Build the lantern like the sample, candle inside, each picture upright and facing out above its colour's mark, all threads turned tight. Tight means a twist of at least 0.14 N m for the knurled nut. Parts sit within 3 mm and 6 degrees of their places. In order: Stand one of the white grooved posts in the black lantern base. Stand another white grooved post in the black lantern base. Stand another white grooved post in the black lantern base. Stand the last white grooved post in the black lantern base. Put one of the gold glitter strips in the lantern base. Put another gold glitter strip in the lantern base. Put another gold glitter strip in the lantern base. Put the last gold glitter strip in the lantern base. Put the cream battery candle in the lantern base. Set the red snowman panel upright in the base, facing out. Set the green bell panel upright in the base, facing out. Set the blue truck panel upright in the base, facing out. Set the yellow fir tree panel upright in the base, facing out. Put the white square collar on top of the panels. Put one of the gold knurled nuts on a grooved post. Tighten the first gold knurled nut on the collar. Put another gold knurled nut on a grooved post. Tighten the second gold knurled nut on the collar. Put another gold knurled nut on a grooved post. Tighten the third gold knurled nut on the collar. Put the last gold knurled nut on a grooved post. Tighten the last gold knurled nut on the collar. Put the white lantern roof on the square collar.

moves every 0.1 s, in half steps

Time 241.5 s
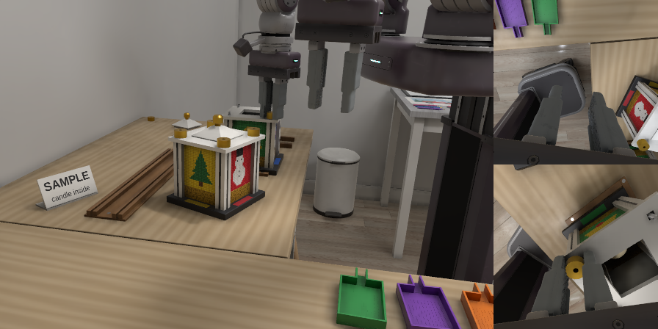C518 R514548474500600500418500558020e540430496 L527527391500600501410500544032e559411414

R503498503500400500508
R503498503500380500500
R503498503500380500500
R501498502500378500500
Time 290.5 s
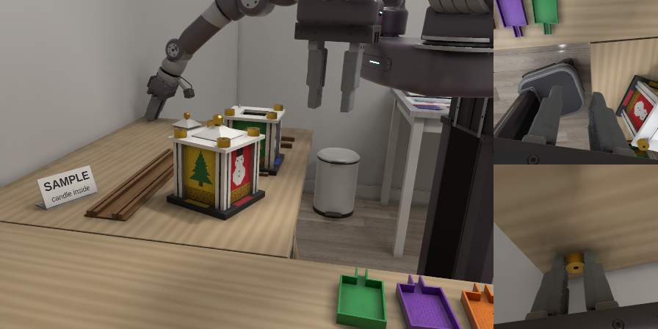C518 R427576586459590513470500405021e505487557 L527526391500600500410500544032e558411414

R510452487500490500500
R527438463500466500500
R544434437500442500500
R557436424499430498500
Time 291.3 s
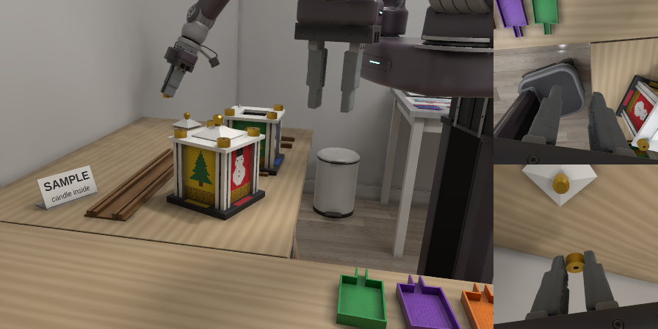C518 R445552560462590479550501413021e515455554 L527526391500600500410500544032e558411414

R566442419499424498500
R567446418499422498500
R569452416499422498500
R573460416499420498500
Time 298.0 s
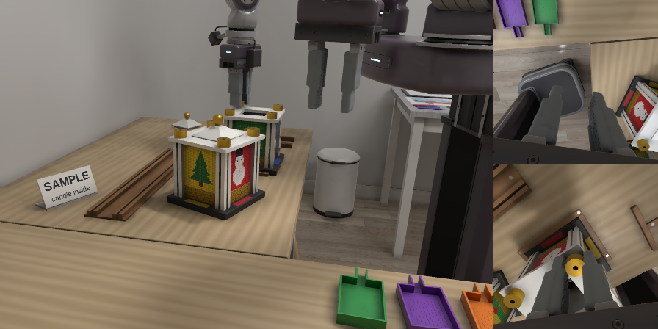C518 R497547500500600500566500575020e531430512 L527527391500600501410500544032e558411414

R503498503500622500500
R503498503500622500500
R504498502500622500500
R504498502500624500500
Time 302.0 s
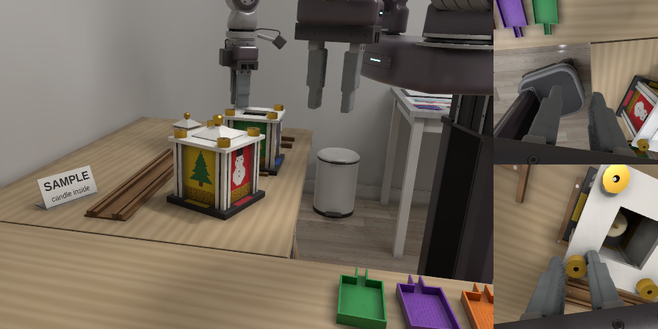C518 R497548500500600500544500410028e530430512 L527527391500600501410500544032e558411414

R503498503500378500500
R503498503500378500500
R501498502501378502500
R501500502501376502500
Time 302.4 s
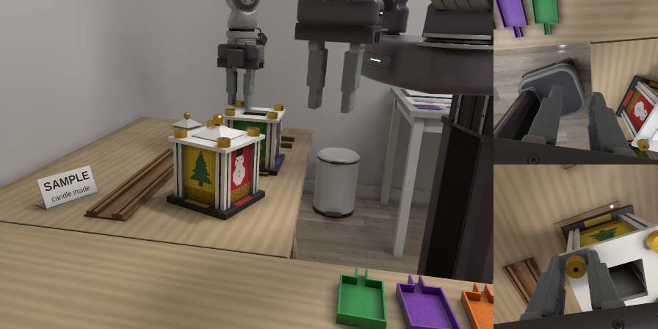C518 R497547500500600500597500477028e530430512 L527527391500600501410500544032e558411414

R503500500500376500500
R503498500500378500500
R501498502500378500500
R501498502500378500500
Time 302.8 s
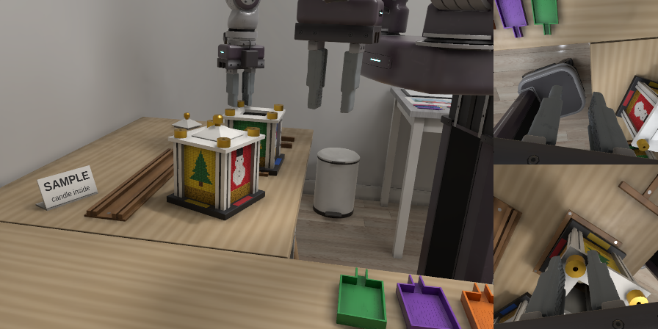C518 R497548500500600500579500561028e530430512 L527527391500600501410500544032e558411414

R501498502500376500500
R501498502500376500500
R501498502500384500500
R503498503498426501500
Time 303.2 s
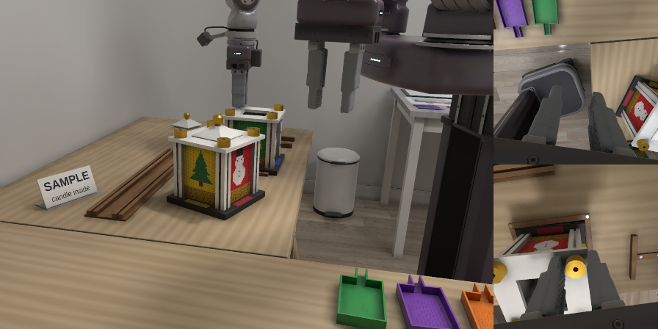C518 R497547500500600501503499600028e530430512 L527527391500600501410500544032e558411414

hold
hold
hold
R502500499500550500487
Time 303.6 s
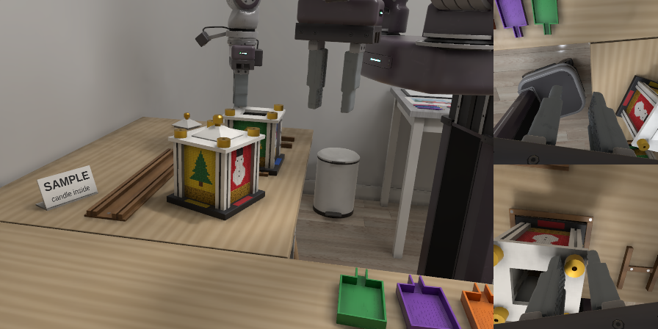C518 R497547501500600500491500600028e530430512 L527527391500600501410500544032e558411414

R503500500500600500500
R501498502500622500500
R501498502500622500500
R501498502500622500500
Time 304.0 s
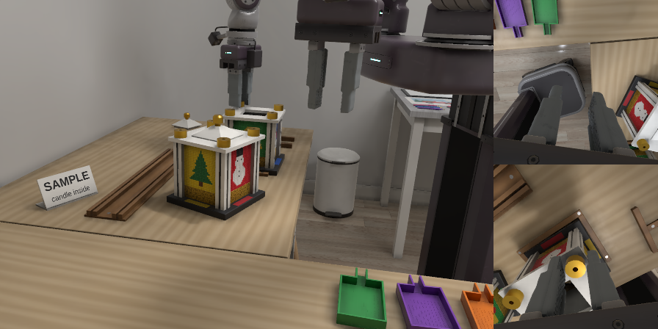C518 R497547500500600500565500576028e530430512 L527527391500600501410500544032e558411414

R501498502500622500500
R501498502500624500500
R501498502500624500500
R501498502498622501493
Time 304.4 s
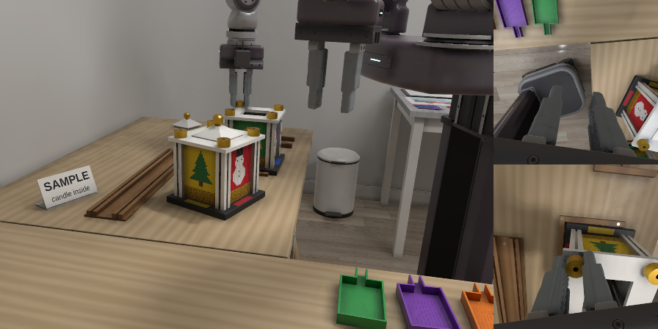C518 R497548500500600500600500498020e530430512 L527527391500600501410500544032e558411414

R501498502498622501504
R501498502500622500500
R501498502500624500500
R501498502498624501500
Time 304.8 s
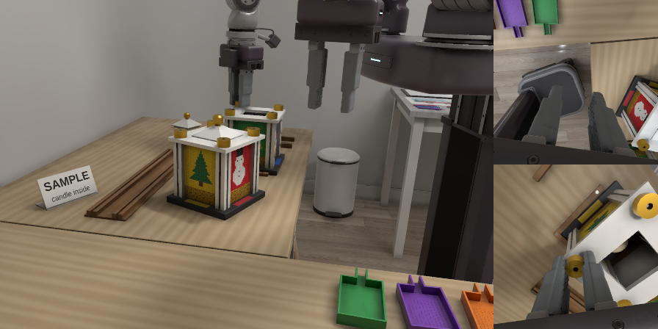C518 R497548500500600500561500420020e530430512 L527527391500600501410500544032e558411414

R501498502498622501500
R501498502500622500500
R501498502500624500500
R501498502498624501500
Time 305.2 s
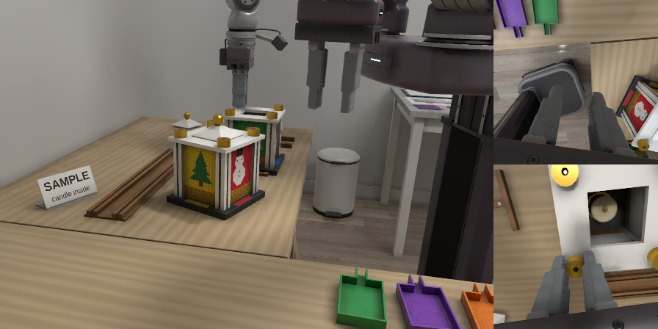C518 R497548500500600500476500403020e530430512 L527527391500600501410500544032e558411414

R501498502498622501500
R501498502500622500500
R501498502500622500500
R501498502498624501500
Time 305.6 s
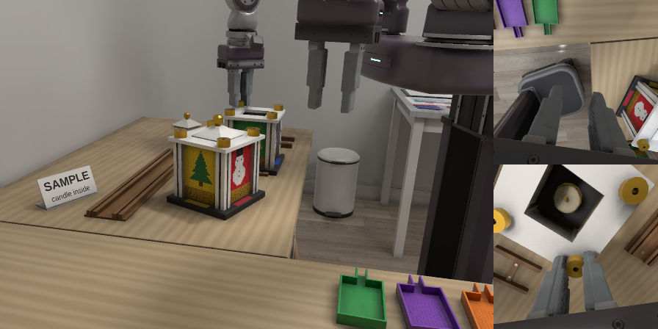C518 R497548500500600500410500457020e530430512 L527527391500600501410500544032e558411414

R501498502498624501500
R501498502500624500500
R503498500500622500500
R503498500500622500500
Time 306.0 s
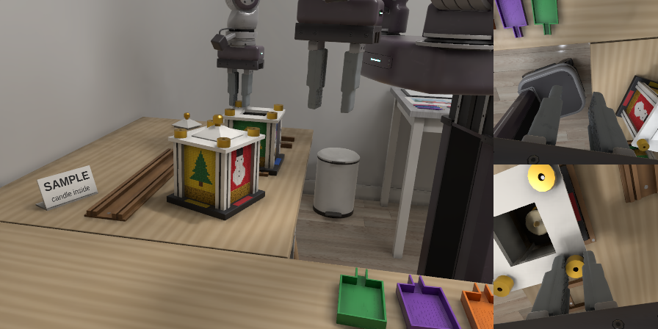C518 R497548500500600500410500544020e530430512 L527527391500600501410500544032e558411414

R503498500500616500500
R504498502500574500500
R504498502500528500500
hold
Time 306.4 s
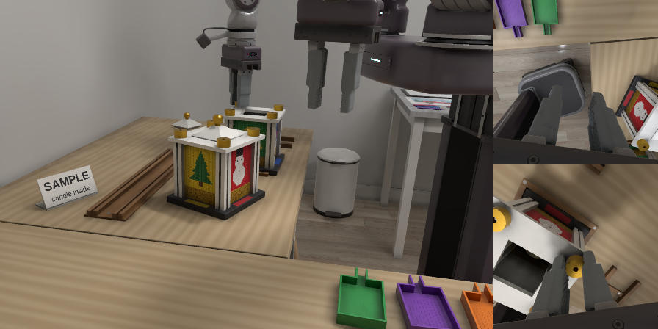C518 R497548500500600500447500585020e530430512 L527527391500600501410500544032e558411414

hold
R503498500500450500510
R503498500500400500508
R501498502500378500500
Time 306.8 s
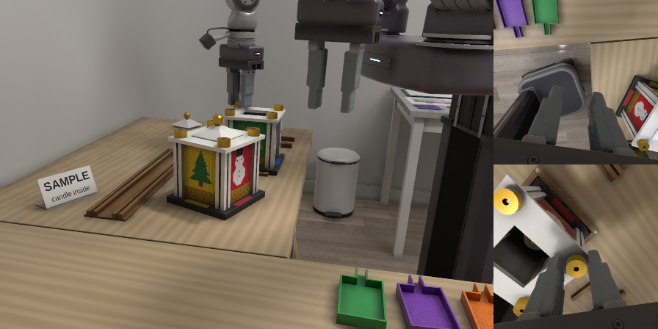C518 R497548500500600500421500562029e530430511 L527527391500600501410500544032e558411414

R501498502500378500500
R501500502500378500500
R501500502500376500500
R501498502500376500500
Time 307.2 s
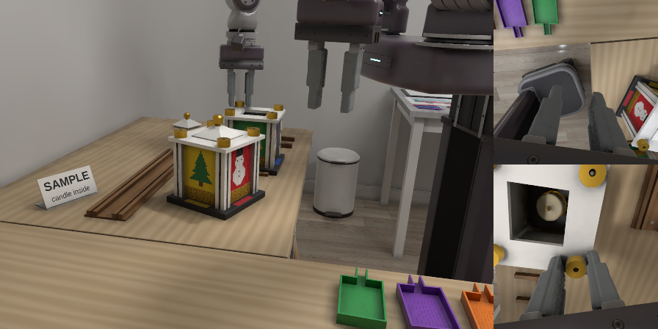C518 R497548500500600500403500477028e530430511 L527527391500600501410500544032e558411414

R503498503500376500500
R503498503500378500500
R501498502500378500500
R501498502500376500500e504502502
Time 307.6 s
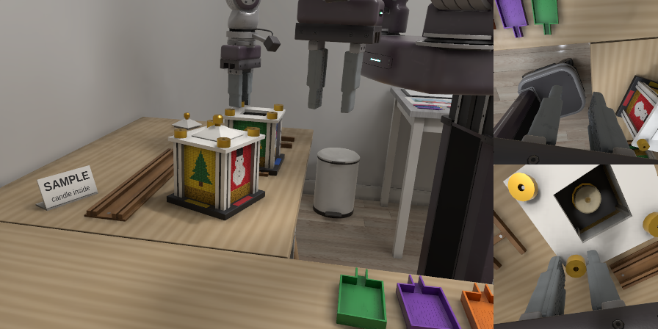C518 R497548500500600500457500410028e530429511 L527527391500600501410500544032e558411414

R503500500500378500500
R504498502500378500500
R501498502500378500500
R501498502500376500500
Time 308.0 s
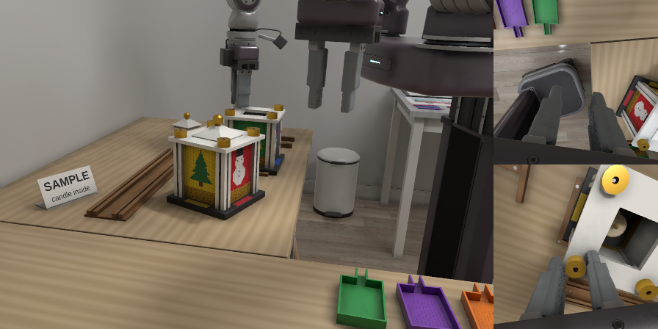C518 R497548500500600500543500410028e530430512 L527527391500600501410500544032e559411414

R501498502500378500500
R501498502500378500500
R501500502501376502500
R503500500501376502500
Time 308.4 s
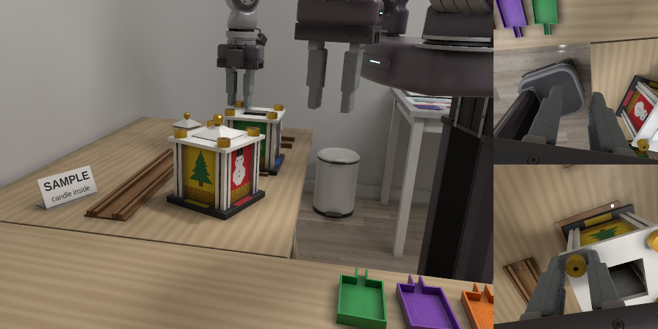C518 R497548500500600500594500466028e530430512 L527527391500600501410500544032e559412414

R503498500500376500500
R501498502500376500500
R501498502500378500500
R503498503500378500500
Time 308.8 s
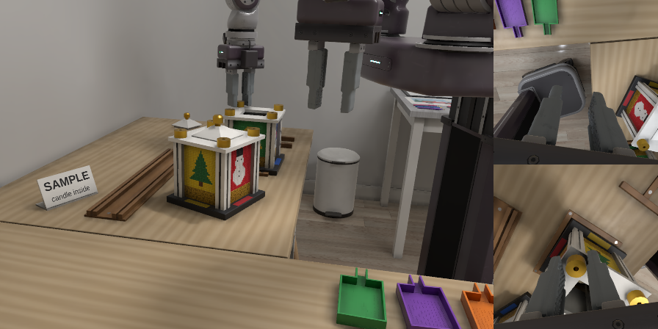C518 R497548500500600500579500562028e530430512 L527527391500600501410500544032e559412414

R503498503500378500500
R501500502501378502500
R503500500498384501500
R503498500500426500500
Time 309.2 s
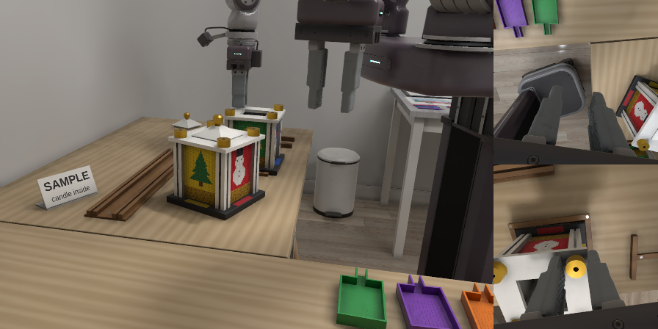C518 R497548500500600500503500600028e530430512 L527527391500600501410500544032e559411414

R501498502500472500500
hold
hold
R501498502498550501487
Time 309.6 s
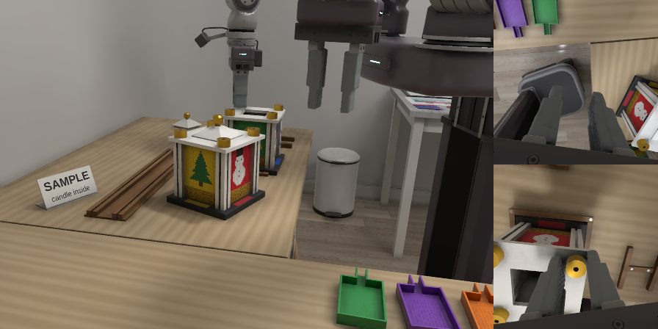C518 R497548500500600500491500600028e530430512 L527527391500600501410500544032e559412414

R501498502500600500500
R501498502500622500500
R501498502500622500500
R503498500500622500492
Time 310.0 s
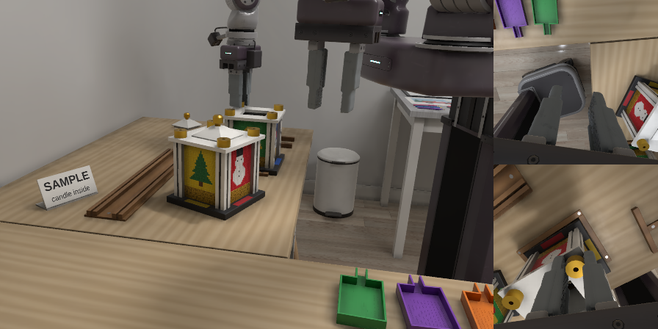C518 R497548500500600500564500577020e530430512 L527527391500600501410500544032e559412414

R503498500500624500504
R503498500500622500500
R503498500500624500500
R501498502500622500500
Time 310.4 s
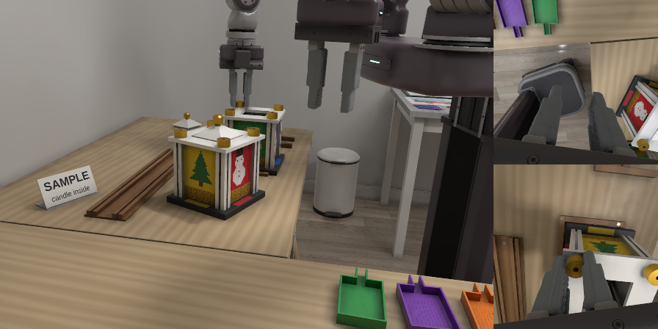C518 R497548500500600500600500498020e530430512 L527527391500600501410500544032e559411414

R501498502500624500500
R501498502500622500500
R501498502500622500500
R501498502500624500500
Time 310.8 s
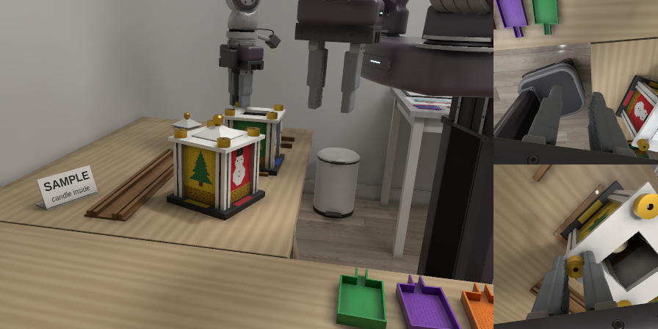C518 R497548500500600500561500421020e530430512 L527527391500600501410500544032e559412414

R501498502500624500500
R501498502500622500500
R501498502500622500500
R501498502500622500500
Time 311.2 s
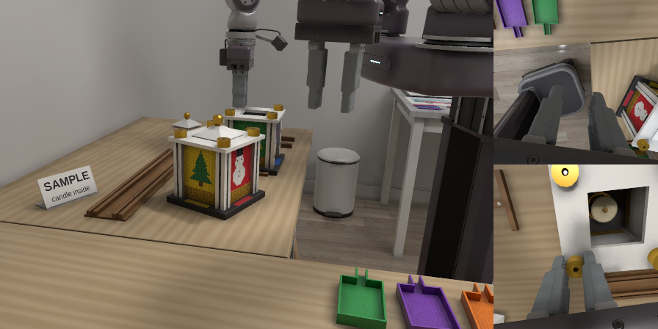C518 R497548500500600500476500403020e530430512 L527527391500600501410500544032e559412414

R501498502500624500500
R501498502500622500500
R501498502500622500500
R503498503500622500500
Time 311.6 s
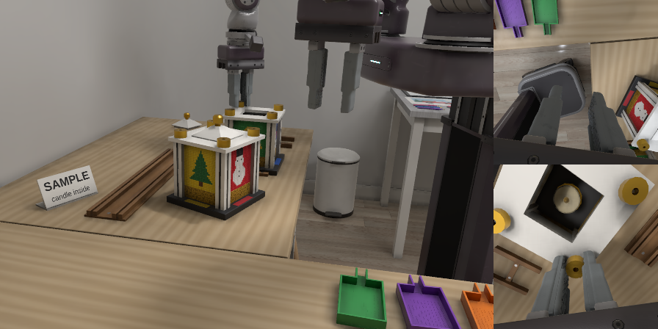C518 R497548500500600500410500457020e530430512 L527527391500600501410500544032e559412414

R503498503500624500500
R503498503500624500500
R503498503500622500500
R503498503500622500500
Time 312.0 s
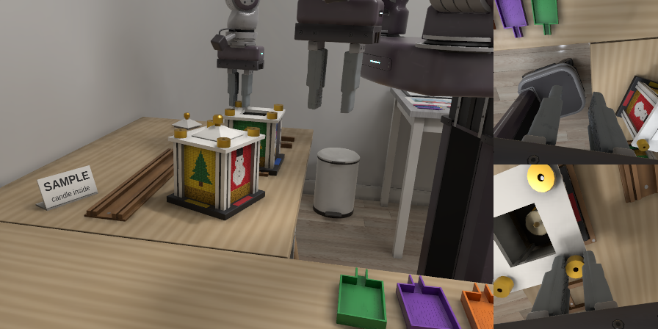C518 R497548500500600500410500544020e530430512 L527527391500600501410500544032e559412414

R504498502500614500500
R504498502500574500500
R504498502500528500500
hold
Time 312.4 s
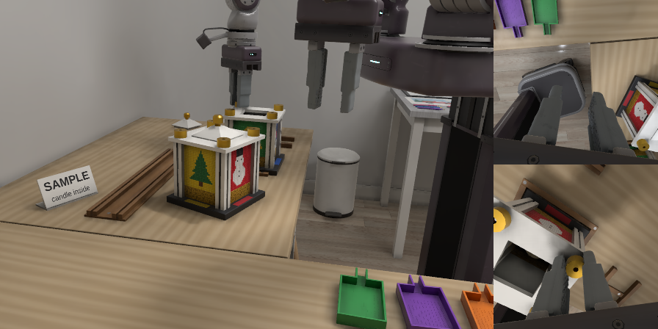C518 R497548500500600500447500585020e530430512 L527527391500600501410500544032e559411414

hold
R504498502500450500510
R504498502500400500508
R501498502500376500500
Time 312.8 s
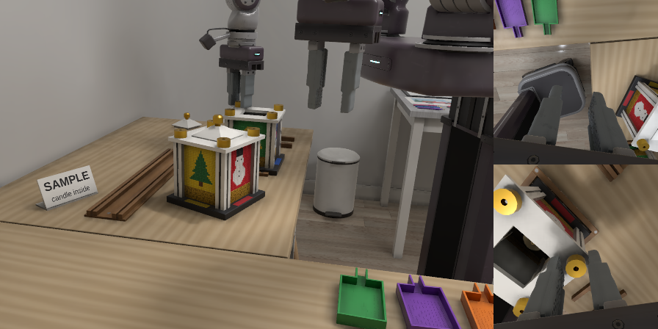C518 R497548500500600500422500562028e530430512 L527527391500600501410500544032e559411414

R501498502500376500500
R501498502500376500500
R501498502500376500500
R501498502500378500500
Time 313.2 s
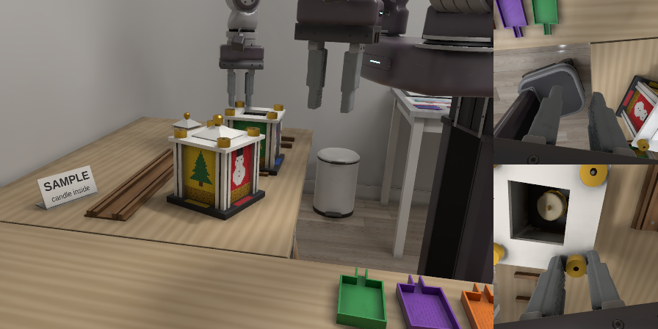C518 R497548500500600500403500477028e530430512 L527527391500600501410500544032e559412414

R501500502500378500500
R501500502500378500500
R501498502500378500500
R503498500500376500500
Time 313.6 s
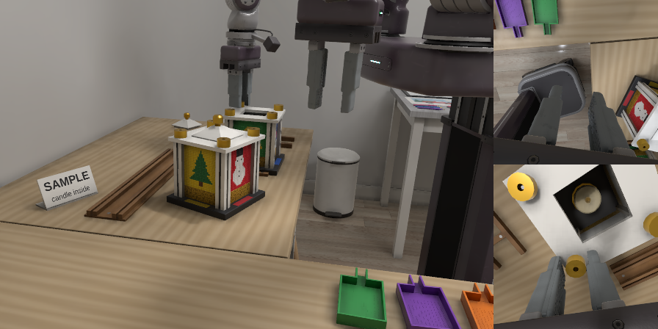C518 R497548500500600500457500410028e530430512 L527527391500600501410500544032e559412414

R503498500500378500500
R501498502500376500500
R501498502500376500500
R503500503500378500500
